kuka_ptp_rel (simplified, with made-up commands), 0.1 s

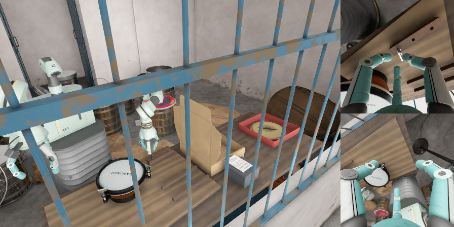R joints 130 28 -113 54 -111 137 -48, 560 -276 406, 0 0 -100, -94 -34 -1, 91, tips 0 -54 146, 47 27 147, -47 26 147. L joints 91 48 -89 111 -125 111 102, 464 231 113, 0 0 -100, 26 96 0, 29, tips 0 23 147, 19 -11 146, -19 -11 146. Torso joints 272. Base. Camera 1201 -371 822, -61 65 -46, 75 66 -6

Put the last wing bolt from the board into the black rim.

R: GRIP(91.7)
L: PTP_REL {A1 -0.38, A2 0.00, A3 -0.32, A4 -0.06, A5 -0.10, A6 -0.67, A7 -1.45}
L: GRIP(29.2)
